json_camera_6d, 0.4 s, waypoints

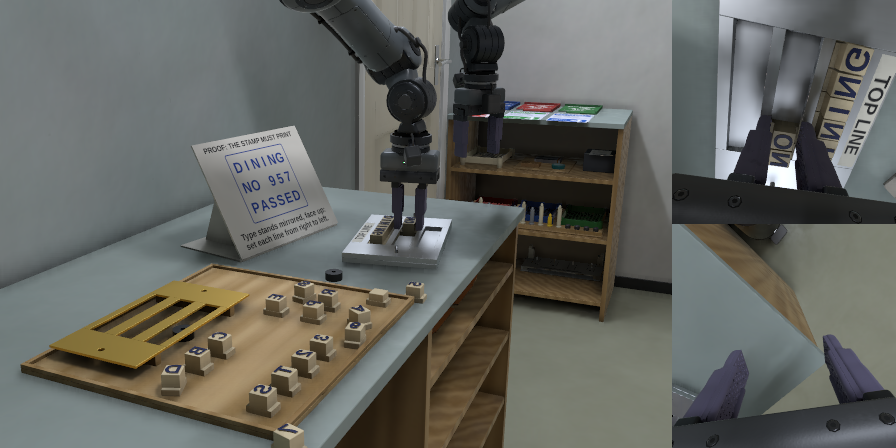R 288 -153 1488, 1 96 28, 87 -14 46, 74. L 126 -4 1257, 0 96 28, -97 -6 24, 27. Base. Camera 382, -1 -96 -28
{"right": {"position": [0.288, -0.153, 1.488], "rotation": [-0.485, -0.242, 0.841, 0.875, -0.141, 0.464], "gripper": 0.074}, "left": {"position": [0.126, -0.004, 1.257], "rotation": [-0.245, 0.270, -0.931, -0.970, -0.064, 0.237], "gripper": 0.027}, "base": [0.000, 0.000, 0.000]}

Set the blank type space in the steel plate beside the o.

{"right": {"position": [0.288, -0.153, 1.488], "rotation": [-0.485, -0.242, 0.841, 0.875, -0.141, 0.464], "gripper": 0.074}, "left": {"position": [0.125, -0.018, 1.253], "rotation": [-0.245, 0.271, -0.931, -0.970, -0.064, 0.236], "gripper": 0.035}, "base": [0.000, 0.000, 0.000]}
